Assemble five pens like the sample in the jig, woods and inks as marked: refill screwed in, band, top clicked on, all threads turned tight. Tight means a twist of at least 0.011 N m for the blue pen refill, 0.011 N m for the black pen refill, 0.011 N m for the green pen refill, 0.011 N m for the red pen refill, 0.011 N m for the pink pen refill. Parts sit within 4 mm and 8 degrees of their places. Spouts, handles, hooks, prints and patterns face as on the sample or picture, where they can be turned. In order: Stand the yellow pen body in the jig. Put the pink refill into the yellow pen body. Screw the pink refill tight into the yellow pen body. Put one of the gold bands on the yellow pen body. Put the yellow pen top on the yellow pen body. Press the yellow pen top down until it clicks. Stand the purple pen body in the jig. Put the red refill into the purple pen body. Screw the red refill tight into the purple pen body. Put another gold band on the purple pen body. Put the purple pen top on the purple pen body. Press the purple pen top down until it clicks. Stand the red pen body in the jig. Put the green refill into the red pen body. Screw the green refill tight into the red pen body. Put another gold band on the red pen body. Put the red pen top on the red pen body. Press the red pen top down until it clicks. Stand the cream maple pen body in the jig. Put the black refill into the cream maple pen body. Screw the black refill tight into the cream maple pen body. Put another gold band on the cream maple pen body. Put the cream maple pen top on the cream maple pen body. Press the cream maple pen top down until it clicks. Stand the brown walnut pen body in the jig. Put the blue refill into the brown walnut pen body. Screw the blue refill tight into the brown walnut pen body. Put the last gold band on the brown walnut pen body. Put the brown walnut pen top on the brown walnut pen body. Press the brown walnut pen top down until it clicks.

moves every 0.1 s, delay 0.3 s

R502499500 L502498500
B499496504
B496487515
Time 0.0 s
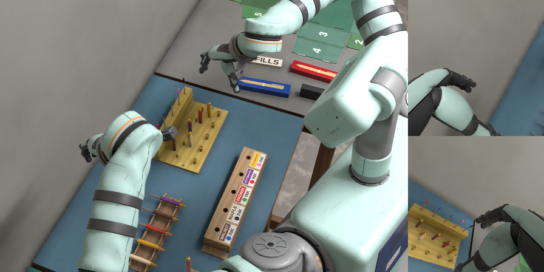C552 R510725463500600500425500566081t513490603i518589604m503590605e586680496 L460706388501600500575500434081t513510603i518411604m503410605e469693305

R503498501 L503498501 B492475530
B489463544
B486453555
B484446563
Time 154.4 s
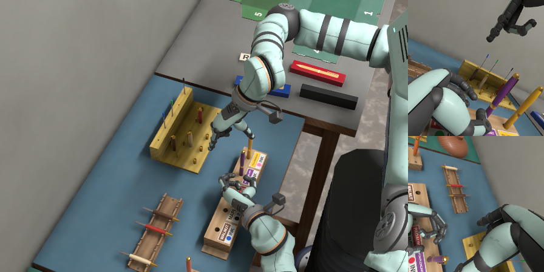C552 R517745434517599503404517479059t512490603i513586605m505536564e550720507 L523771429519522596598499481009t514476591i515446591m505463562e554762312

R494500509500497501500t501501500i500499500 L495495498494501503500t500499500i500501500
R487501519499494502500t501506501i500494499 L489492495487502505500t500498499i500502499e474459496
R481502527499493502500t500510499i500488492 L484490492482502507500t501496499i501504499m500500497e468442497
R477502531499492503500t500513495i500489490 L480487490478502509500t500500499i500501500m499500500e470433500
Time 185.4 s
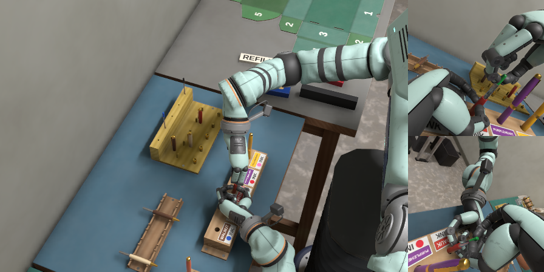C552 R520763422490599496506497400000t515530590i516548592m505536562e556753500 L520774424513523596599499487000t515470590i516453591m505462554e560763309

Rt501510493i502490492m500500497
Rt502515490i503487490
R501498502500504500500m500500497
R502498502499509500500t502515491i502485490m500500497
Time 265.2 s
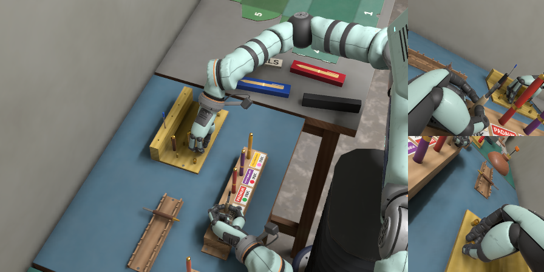C552 R500782458500600501440501420004t513531605i517547606m504548606e567743527 L515775411506523597600497494000t515470590i516452591m505463554e568760302

Rt500504498i500499499m500496498
Rt500504499i500499500m500495499
hold
hold
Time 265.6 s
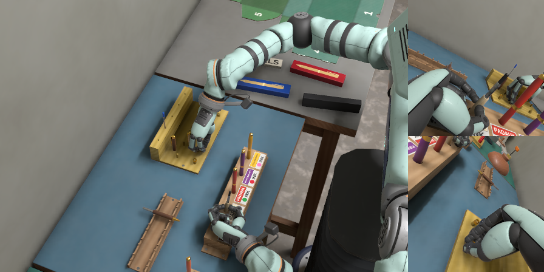C552 R501782458500600501440501420000t513533604i518543605m503548606e567743527 L515775411506523597600497494000t515470590i516452591m505463554e568760302

hold
R501493501
R501485501
R502475501
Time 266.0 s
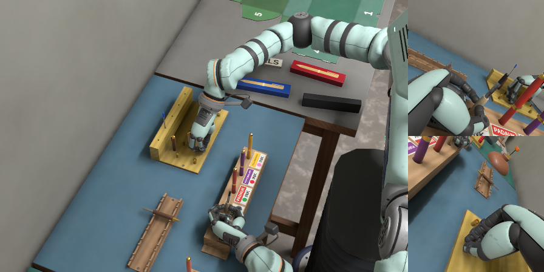C552 R500782458500600501440501420000t513533604i518544606m503547607e567743527 L515775411506523597600497494000t515470590i516452591m505463554e568760302

R502467498
R503463485499502501500
R505463471498505502500
R507469459498507503500
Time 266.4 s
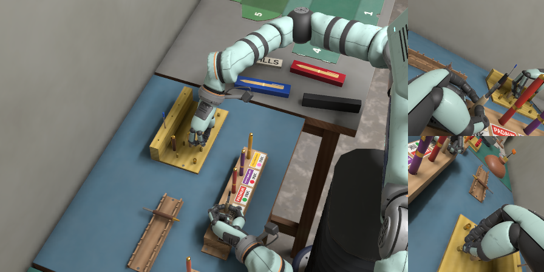C552 R501774458500600500440500420000t514532604i518543605m503547606e566740527 L515775411506523597600497494000t515470590i516452591m505463554e568760302

R508476451498508503500
R509478448498509503500t498505498i500498499m501496497
R510479448498509503500
R511481450498509504500t498506498
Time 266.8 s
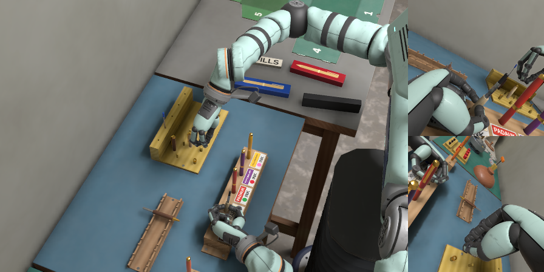C552 R502760444497600499434497425000t514532604i518543605m503547606e560731523 L515775411506523597600497494000t515470590i516452591m505463554e568760302

R514483454497508503500
R522490464498505502500
R528498476499503501500
R526503486499501501500
